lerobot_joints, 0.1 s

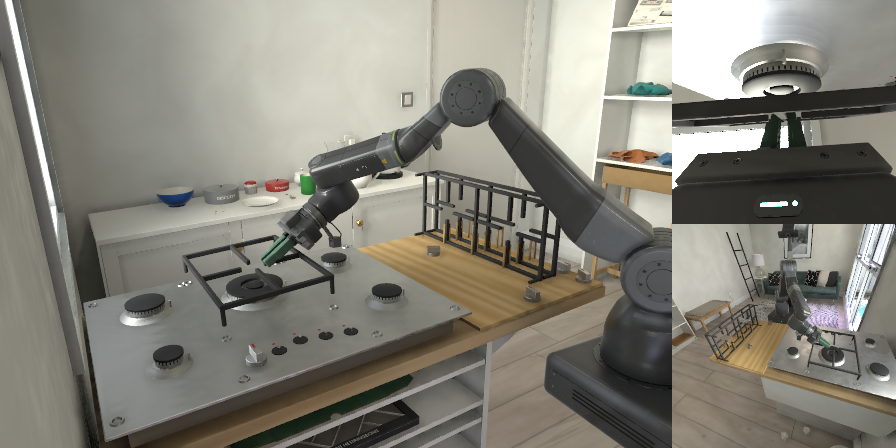R joints -37 56 52 61 54 91, 572 542 124, -8 83 -56, -99 -10 0, 9. Torso joints 459. Base. Camera -428 799 519, 88 -37 -30, -40 -92 -4
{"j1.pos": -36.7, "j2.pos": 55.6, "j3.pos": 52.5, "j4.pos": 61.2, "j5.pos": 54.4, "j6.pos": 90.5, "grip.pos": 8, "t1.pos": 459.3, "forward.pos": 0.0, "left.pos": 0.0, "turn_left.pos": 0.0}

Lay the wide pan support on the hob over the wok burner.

{"j1.pos": -35.8, "j2.pos": 57.3, "j3.pos": 53.1, "j4.pos": 65.2, "j5.pos": 54.3, "j6.pos": 86.2, "grip.pos": 0, "t1.pos": 459.6, "forward.pos": 0.0, "left.pos": 0.0, "turn_left.pos": 0.0}
